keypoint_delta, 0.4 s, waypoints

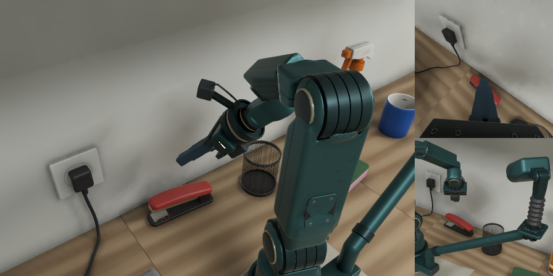R -39 481 537, -63 73 26, 37 -1 93, 0. Camera 641, 0 63 78, 100 -1 0

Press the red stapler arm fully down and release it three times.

R458570493497498495496498496
